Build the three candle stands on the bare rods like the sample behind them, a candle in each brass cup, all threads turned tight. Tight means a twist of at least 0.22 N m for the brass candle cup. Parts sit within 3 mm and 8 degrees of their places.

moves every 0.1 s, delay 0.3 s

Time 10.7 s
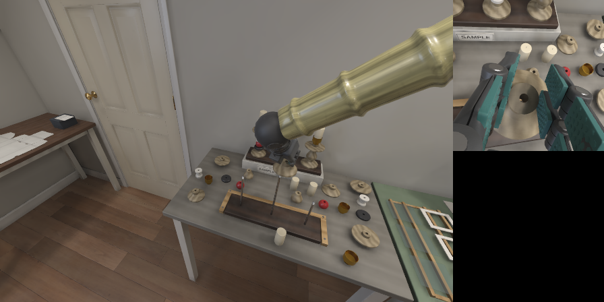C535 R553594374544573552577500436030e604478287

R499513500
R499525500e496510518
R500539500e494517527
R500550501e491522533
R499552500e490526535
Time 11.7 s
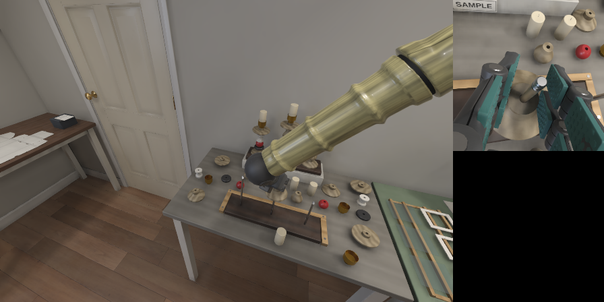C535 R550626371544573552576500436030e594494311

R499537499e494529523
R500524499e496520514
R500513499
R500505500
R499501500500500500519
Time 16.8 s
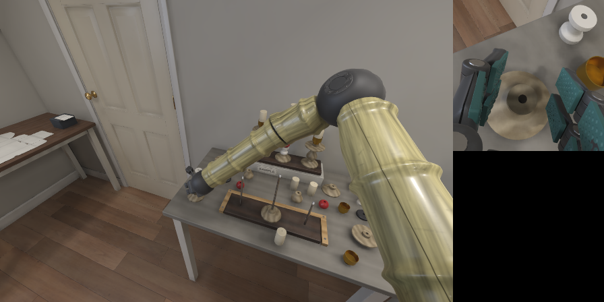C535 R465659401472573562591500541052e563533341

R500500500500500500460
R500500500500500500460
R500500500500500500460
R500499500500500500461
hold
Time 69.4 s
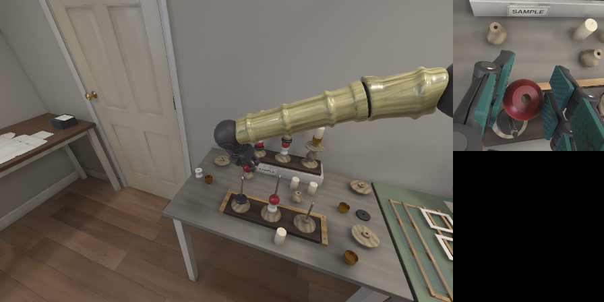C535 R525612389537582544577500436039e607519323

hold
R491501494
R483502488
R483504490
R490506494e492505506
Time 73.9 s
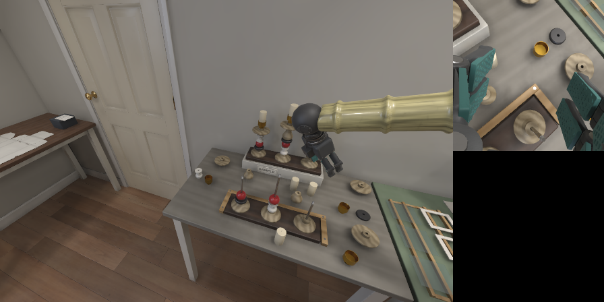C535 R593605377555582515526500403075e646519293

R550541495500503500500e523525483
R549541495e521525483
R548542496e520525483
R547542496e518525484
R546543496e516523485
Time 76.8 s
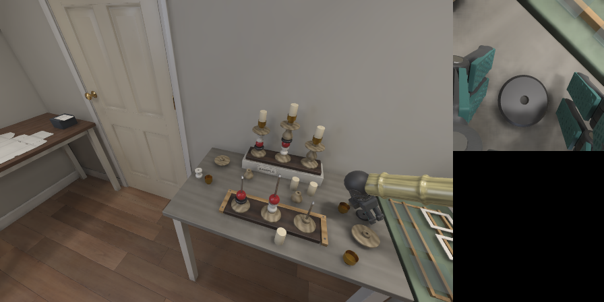C535 R652666372556582509517500401075e670554278

R500499500500500500460
R499499500500500500460
R499499500500500500460
R499500500500500500460
R500498500500500500490
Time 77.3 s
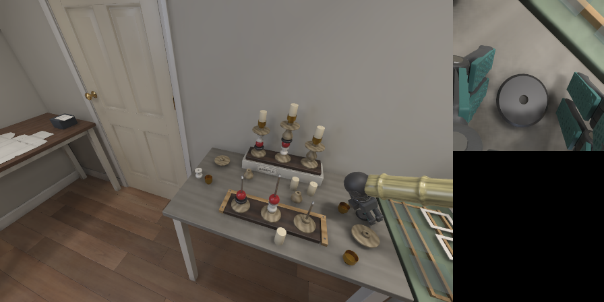C535 R652666371556582509517500401072e670554278

R497486500500500500490
R493472500500499499490
R481459500e499482494
R469452501500498500500e496479497
R459453501500498500500e491476504
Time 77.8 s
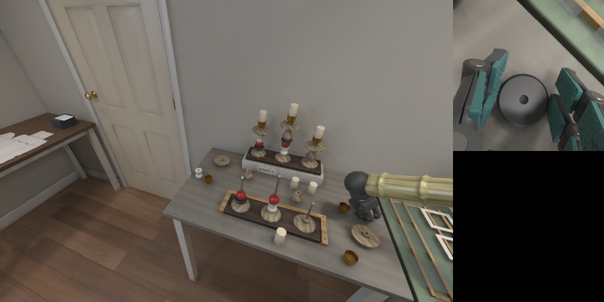C535 R651664371556582509517500401052e670553278

R454458501499497500500e487478511
R450462501499497500500e485479515
R448465501500497500500e482478518
R446467501500497500500e479478520
R445468501499497500500e477479522
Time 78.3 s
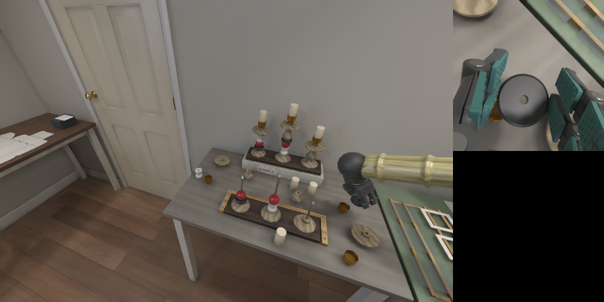C535 R635641372556582512521500402052e667542278

R444469502499497500500e475479523
R443470502500497500500e473479524
R443471501500497500500e472479523
R444472501500497500500e470479523
R445473501500497500500e468480523
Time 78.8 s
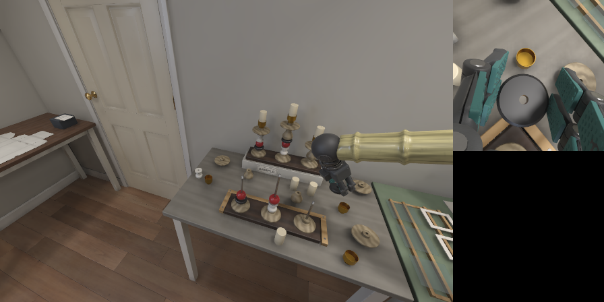C535 R603621372556582516527500404052e653528291

R444473501500497501500e467481522
R447474501e467482520
R453477501500498500500e469484518
R465484501e476489513
R478490500e485493508
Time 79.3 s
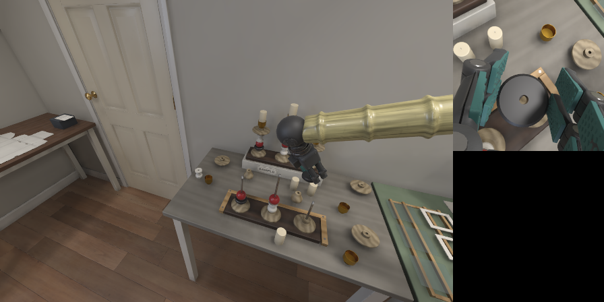C535 R573606373554582519533500405052e635517302

R490495500
hold
R499500501
hold
R500500500
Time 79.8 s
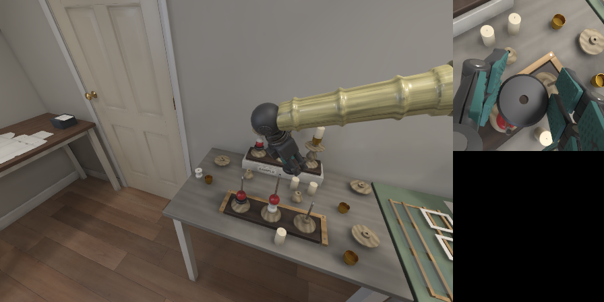C535 R560600373554582520534500406052e628513307

hold
R501500499
R501500499
R501500499
hold
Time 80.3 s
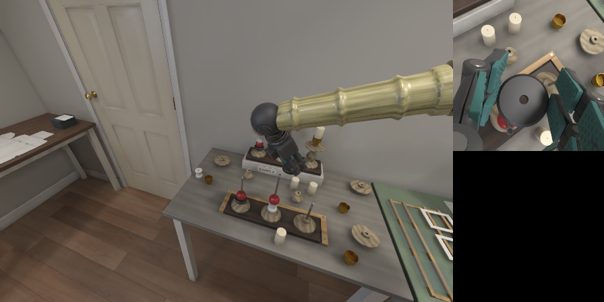C535 R560600373554582520534500406052e628513307

hold
hold
R487501497
R476502495e484498511
R476503495e484500511
R484504496e490501508
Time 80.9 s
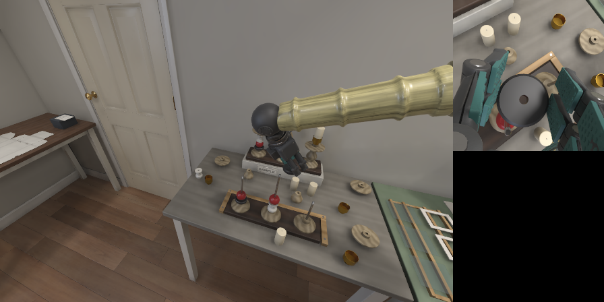C535 R560600372554582520534500406052e627513307

R493507498
R498510499
R499516500
R499524500e500512508
R500537500e499520514
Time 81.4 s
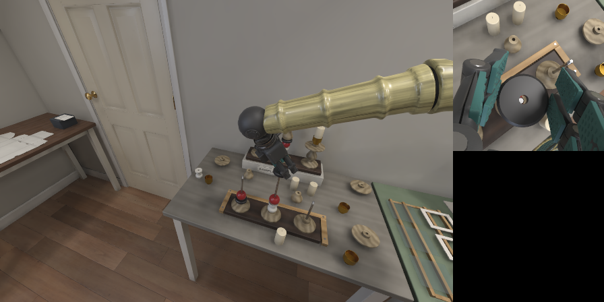C535 R551603371554582520534500406052e621513312

R500547500e498524517
R500548500e496524517
R499541500e497522514
R499529499
R500516500
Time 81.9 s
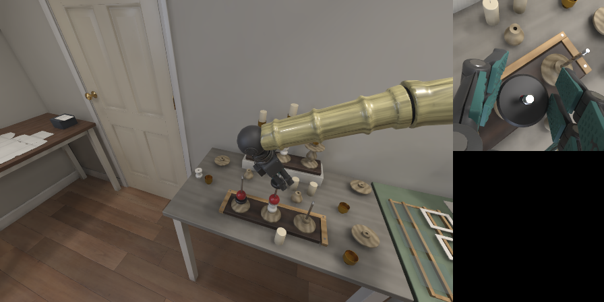C535 R551621370554582519534500406052e619523319

R500506499
R500501499500500501520
R500500500
hold
hold
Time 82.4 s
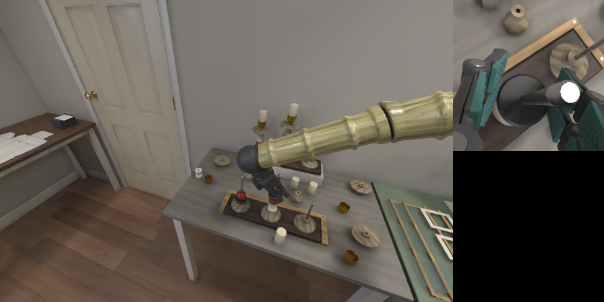C535 R551632370554582520534500406052e619528322

hold
hold
R501485501499495500500e506493493
R504471503499490501500e515486483
R513462510499484503500e529484471
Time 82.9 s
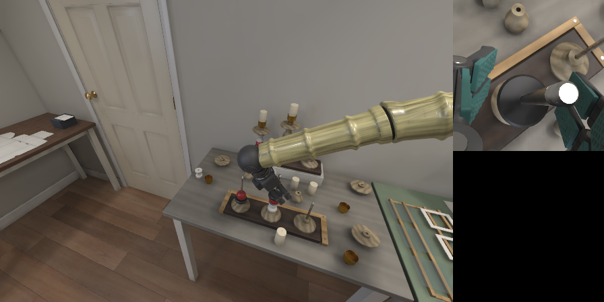C535 R551632371554582520534500406072e619528322

R524463518497478505500e542489462
R538475527496472505500e552501457
R546491533496468505500e555516458
R547509535495468505500e551527464
R545524533495470504500e543532471
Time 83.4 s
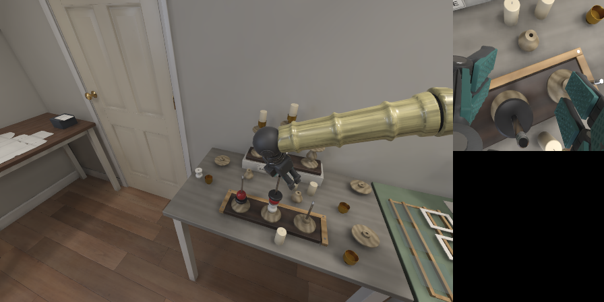C535 R561615378540586532564499423072e636523306

R537539527496475503500e530535483
R528550520497481502500e520535494
R517554513499490501500e509530504
R509553507e503527509
R503541502e500521509
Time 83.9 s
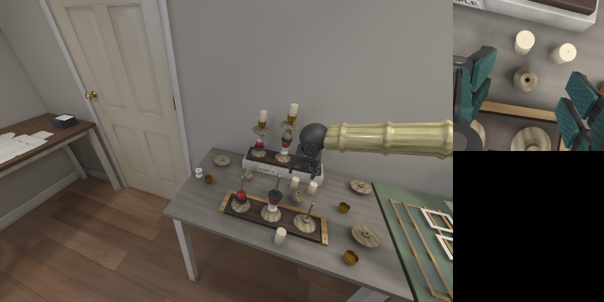C535 R581627393517591538592500460072e654535294

R500528500e499514507
R499513499
R499504499
hold
R499500500
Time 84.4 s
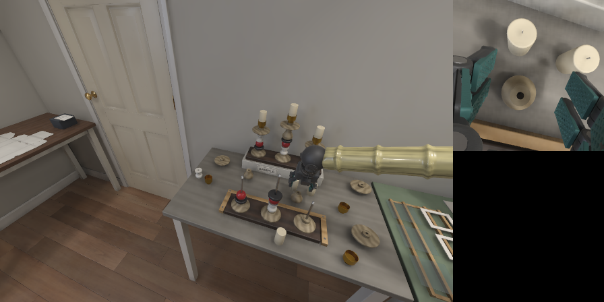C535 R585648396514591538594500465072e656548297

hold
hold
R499511500
R500523500
R500531500e498515508
R500531500e499517507
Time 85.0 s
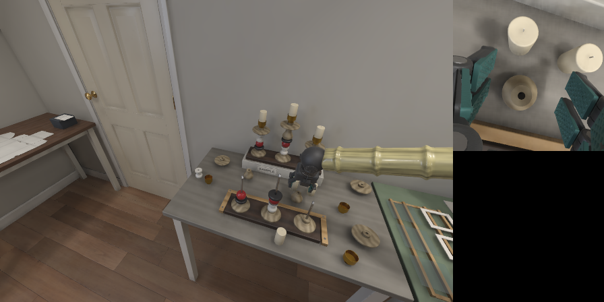C535 R585649396514591539594500465072e656548297

R500525499e499515506
R499516500e499509504
R499507500e499504502
R499502500e501503500
Re500500500
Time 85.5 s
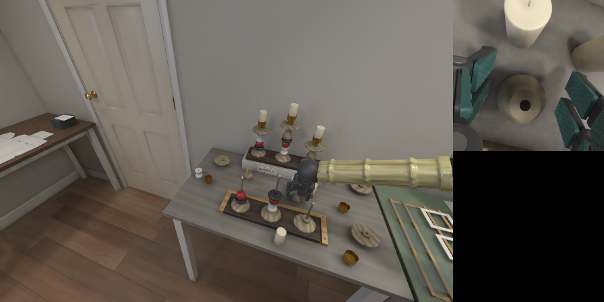C535 R585664395514591538594500465072e655555301

hold
hold
hold
hold
hold
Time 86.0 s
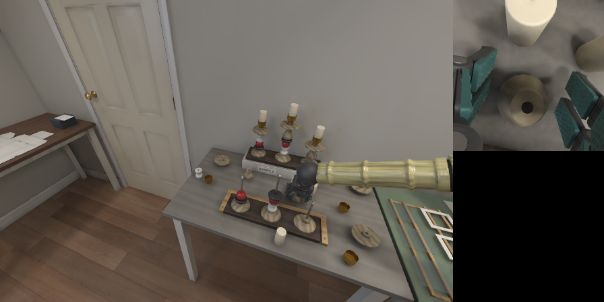C535 R585665396514591538594500465072e655556302

R499499500
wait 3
R499500500500500500460
R499500500500500500460
R500500500500500500460
R500500500500500500460
R500499500500500500490
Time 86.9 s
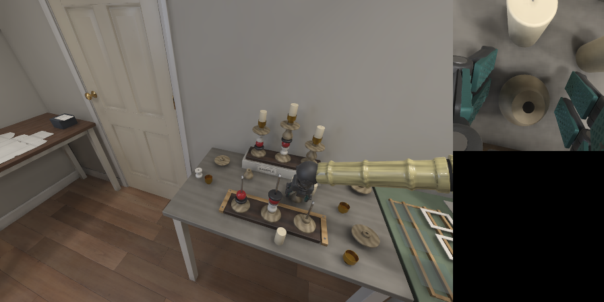C535 R585665396514591538594500465056e655556302

R500499500500500500490
R500492498500500500490
R500478494e505490491
R501463487e509482483
R503452477e513476474
R504446469e516474467
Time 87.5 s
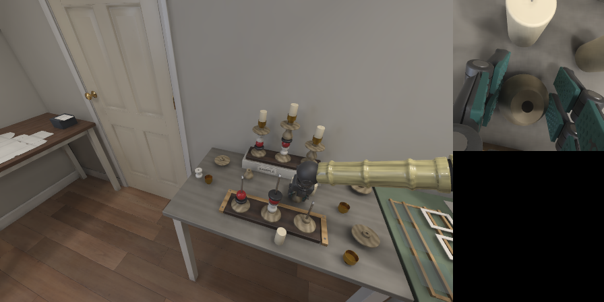C535 R585663395514591538594500465048e655555301

R504446464499500500500e517475463
R504449463e516477462
R504454465e515481463
R504463470e510485470
R503474478e508491478
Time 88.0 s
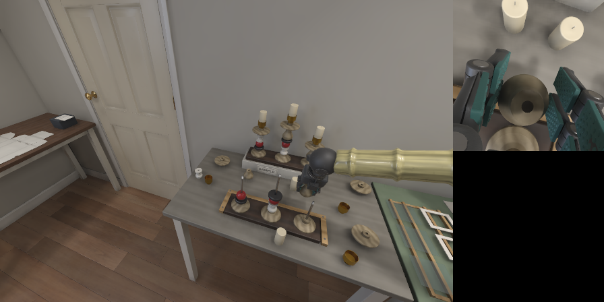C535 R587639382514591539594500465048e663544286

R501486488
R500495496
R500499499
R500499500500499500500
hold
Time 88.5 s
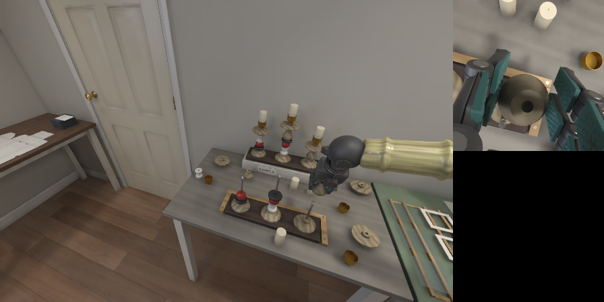C535 R588622369514591538594500465048e668537272

hold
R491501490
R483503481
R482503481
R487504487e498501504
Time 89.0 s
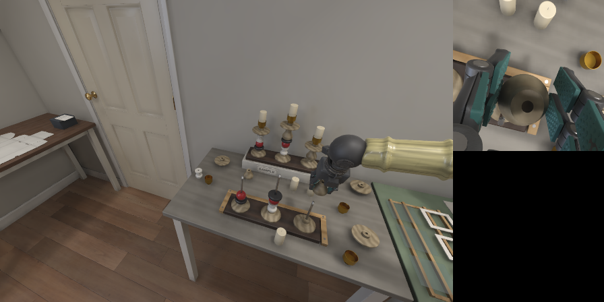C535 R588621368514591538594500466048e668537271

R494507493e500505503
R498510497
R499513499
R499519500
R500533500e499515511
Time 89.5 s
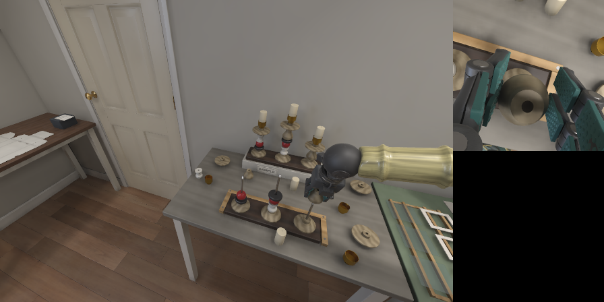C535 R582624361514591538594500466048e668537273

R500544500e498520515
R500544500e498522515
R499537500500500500500e500520512
R499524500
R500513500
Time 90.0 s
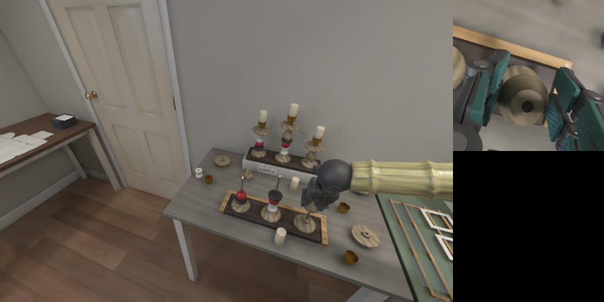C535 R582638361514591538594500466048e667542278

R500505499
R499501499500500500521
hold
hold
hold
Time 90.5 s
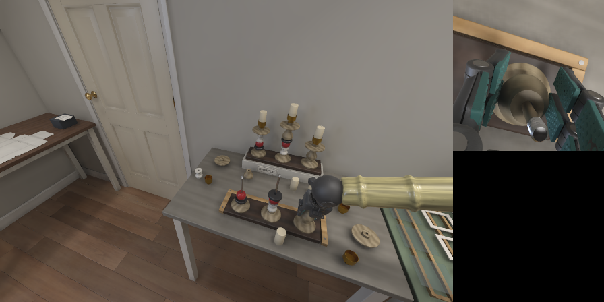C535 R582650361514591538594500466048e667549281

hold
hold
R500485501
R499469501e500484491
R497453502e500479488
R496444505e498475488
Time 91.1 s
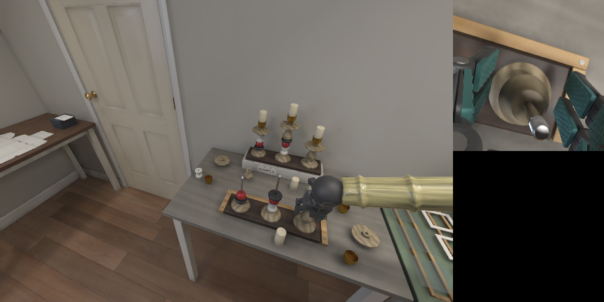C535 R582650361514591538594500466069e667547281

R493440512e492471494
R488443518e486471503
R480453528e479474517
R474466539500500500503e471478531
R469485547500500500503e467487542
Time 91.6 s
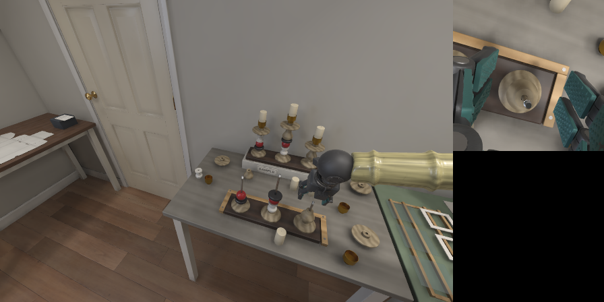C535 R579622365514591538594500466069e664533277

R466501550e463495548
R466513551e462503550
R467520549e462509548
R468526547501500500500e462514546
R468530547e462518544
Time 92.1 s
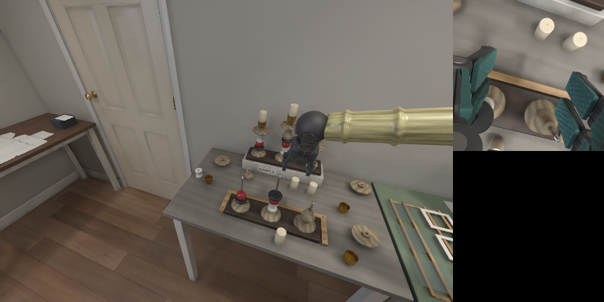C535 R564612387514592537594500466072e646527298

R468532547e462521541
R470533545e462523538
R470535544e462526536
R472536542e462527533
R475536538e466529528
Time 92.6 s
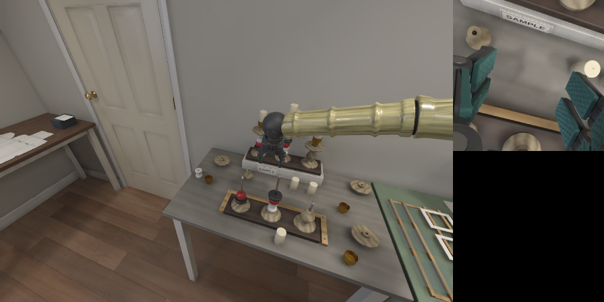C535 R547626412514592537594499465072e625537321

R479534533e469529524
R486529522e477522517
R492522512e488515509
R497511505
hold
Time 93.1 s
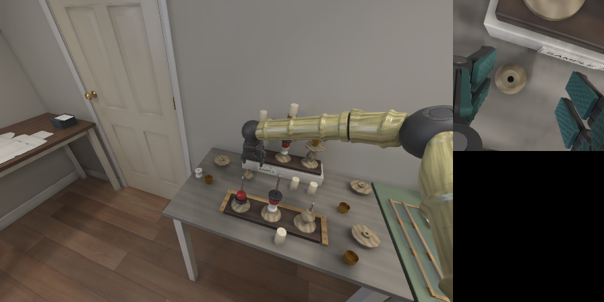C535 R534644433514592537594499465072e607551336

hold
hold
R501511500500501500500
R501523500
R500531500e498518504
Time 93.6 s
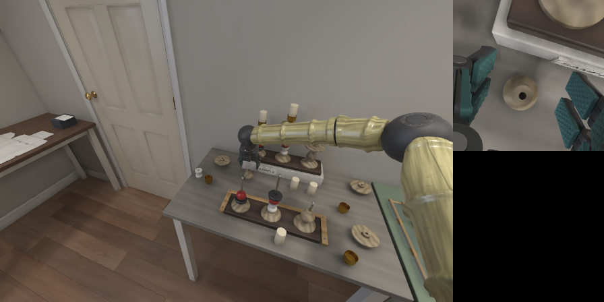C535 R532649435514591538594500466072e606553337

R499531500e498519504
R500526499e498515503
R500516499e499510502
R500507499
hold
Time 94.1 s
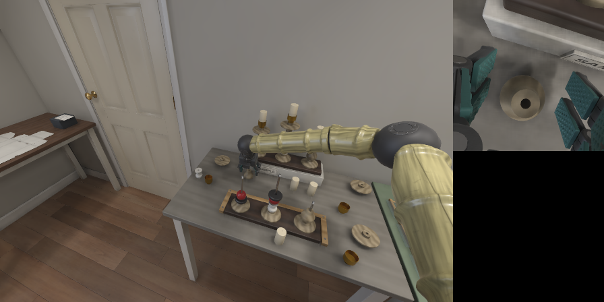C535 R532661435514591538594500465072e605559338

R500500500
hold
R499500500500500500460
R500500500500500500460
R500500500500500500460
R500500500500500500460
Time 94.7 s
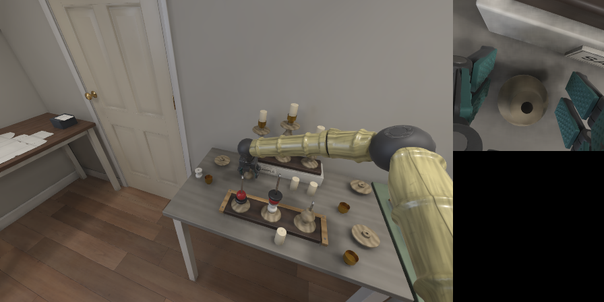C535 R533664435514591538594500465069e604562339

R500498499500500500490
R502487495500500500490
R505473489500500500490
R509460479e520472486
R512454470e530469479
